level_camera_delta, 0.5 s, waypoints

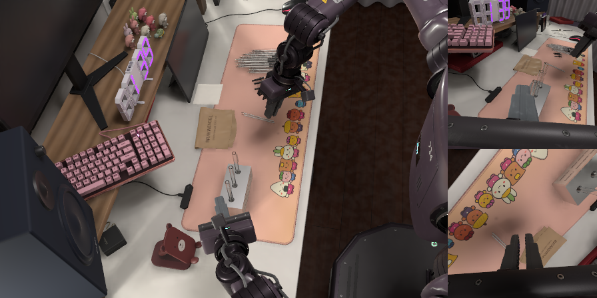R 0 953 754, -31 95 -8, -75 -30 -59, 9. L -129 902 465, -21 34 92, 97 0 22, 0. Base. Camera 1837, -11 82 56, 99 13 0

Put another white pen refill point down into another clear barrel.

R516585555518443467501 L500500500 B500500500
